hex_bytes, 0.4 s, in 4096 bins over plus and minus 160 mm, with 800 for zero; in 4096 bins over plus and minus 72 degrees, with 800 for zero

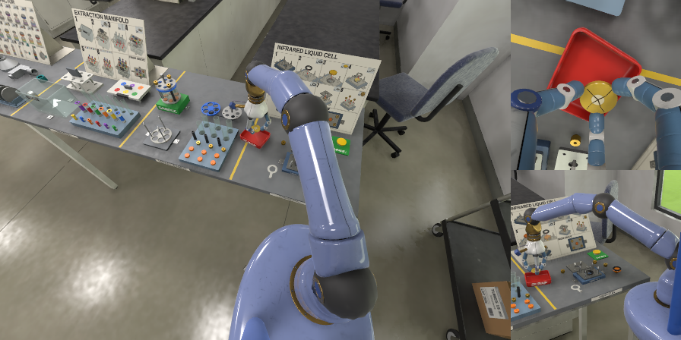R 1 647 617, -1 100 0, 54 1 84, 36, tips 0 -23 146, 24 14 146, -22 14 146. Base. Camera 703, 0 85 53, 100 0 0

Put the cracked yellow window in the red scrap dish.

7CE8089917F97F380DDAE8008008007FC8107F77FA7F2800800800800
